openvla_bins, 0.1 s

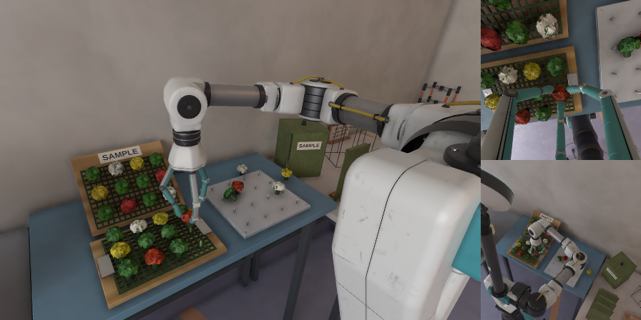R -128 138 687, -5 88 47, 99 9 -5, 30, tips 0 -23 199, 19 10 199, -17 10 199. Base. Camera 1345, 6 -88 -47

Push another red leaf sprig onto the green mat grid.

128 129 128 128 128 128 22 128 129 128 128 128 128 128 128 128 128 128 128
